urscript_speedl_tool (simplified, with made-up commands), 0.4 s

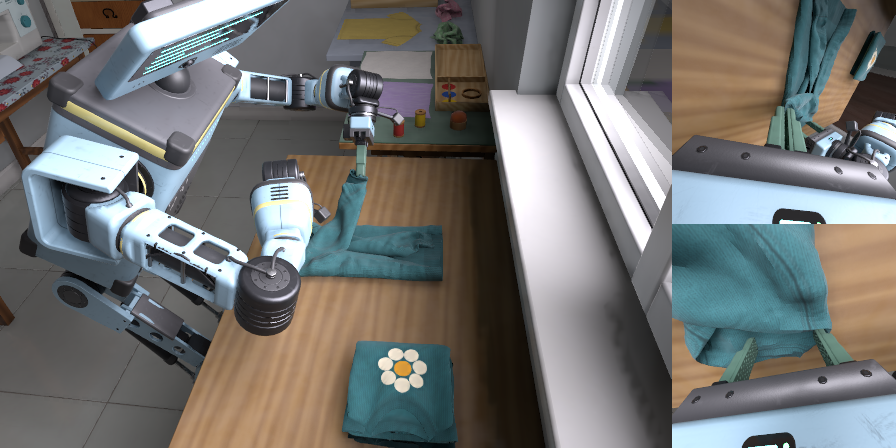R -147 782 863, -1 100 -2, -14 -2 -99, 76. L 17 689 1046, -9 75 -65, -12 -66 -75, 2. Base. Camera 798, -4 63 78, 100 6 0

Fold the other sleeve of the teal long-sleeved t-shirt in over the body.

right: speedl(in_tool([0.000, 0.000, 0.000, 0.00, 0.00, 0.00]), a=5)
right: rq_move(78)
left: speedl(in_tool([-0.008, -0.036, 0.008, -0.04, 0.00, 0.00]), a=5)
left: rq_move(255)
set_base([0.000, 0.000, 0.000])
